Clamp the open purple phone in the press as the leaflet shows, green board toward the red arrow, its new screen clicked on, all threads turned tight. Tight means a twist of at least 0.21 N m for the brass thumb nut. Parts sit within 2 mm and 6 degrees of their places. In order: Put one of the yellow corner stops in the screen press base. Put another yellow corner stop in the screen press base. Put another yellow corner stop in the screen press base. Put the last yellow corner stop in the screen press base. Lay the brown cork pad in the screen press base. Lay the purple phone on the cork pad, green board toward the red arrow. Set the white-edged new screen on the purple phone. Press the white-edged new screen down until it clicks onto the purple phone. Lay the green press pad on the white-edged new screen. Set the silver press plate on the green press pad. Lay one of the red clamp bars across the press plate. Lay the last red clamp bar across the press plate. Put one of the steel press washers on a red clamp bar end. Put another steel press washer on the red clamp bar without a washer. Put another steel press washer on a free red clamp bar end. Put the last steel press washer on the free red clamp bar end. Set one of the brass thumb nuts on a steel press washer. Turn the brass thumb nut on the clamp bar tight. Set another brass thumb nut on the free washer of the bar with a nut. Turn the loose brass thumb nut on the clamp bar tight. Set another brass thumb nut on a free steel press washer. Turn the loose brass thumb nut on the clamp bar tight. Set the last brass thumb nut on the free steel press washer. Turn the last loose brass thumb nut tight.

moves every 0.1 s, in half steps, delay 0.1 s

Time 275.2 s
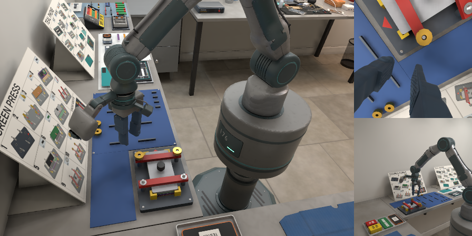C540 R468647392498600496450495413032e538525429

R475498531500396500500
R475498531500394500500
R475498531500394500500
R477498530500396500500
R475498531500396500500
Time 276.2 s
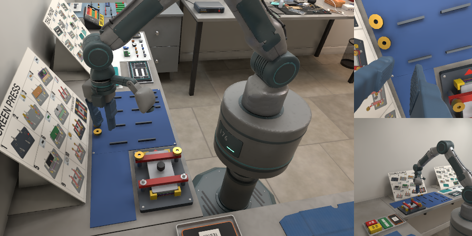C540 R454647408504600499597496478032e528531435

R475498531500396500500
R475498531502396501500
R475498531502394501500
R475498531502394501500
R475500531502398501500
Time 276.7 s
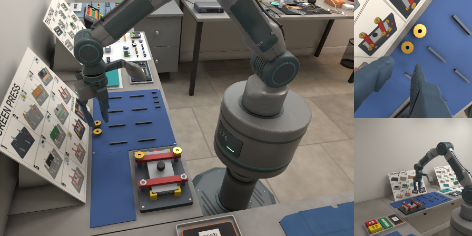C540 R447647416504600502575495566032e524534437

R477506530502404501500
R480518525502414501500
R486538517502436501500
R491554511500460503500
R498550506
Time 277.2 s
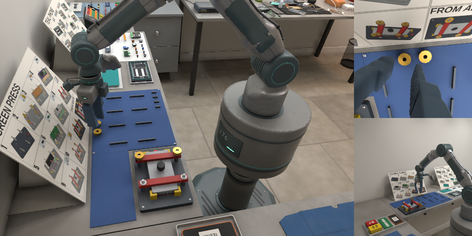C540 R441653422501600505512495599032e520537439

R502534501500496500500
R504514498
hold
hold
hold
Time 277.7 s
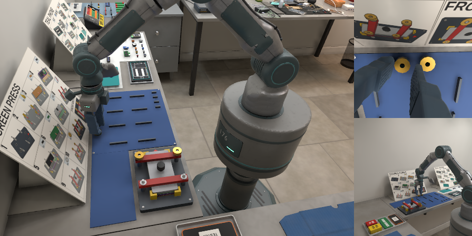C540 R441659422501600505508495600032e517541439

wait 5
R504502495
R505508491499500502500
R505516491
R502522494
R501518498
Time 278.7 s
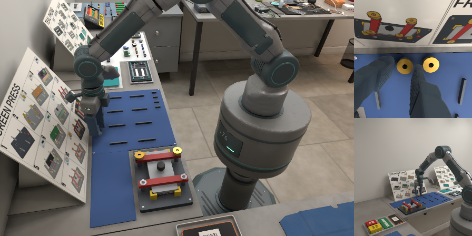C540 R441661421500600504508496600032e516541438

R503510500
R503502500
hold
hold
R503498500500500500489
